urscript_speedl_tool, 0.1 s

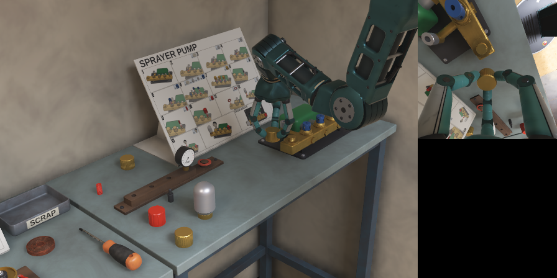R 146 612 1306, 0 100 0, -27 0 -96, 32, tips 0 -25 152, 20 12 152, -21 12 152. Base. Camera 707, -1 44 90, 100 3 0

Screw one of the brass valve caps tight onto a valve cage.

speedl(in_tool([0.147, -0.161, -0.099, -0.04, -0.04, -0.57]), a=5)
rq_move(225)
set_thumb([0.000, 0.000, 0.000])
set_index([0.000, 0.000, 0.000])
set_middle([0.000, 0.000, 0.000])
set_base([0.000, 0.000, 0.00])
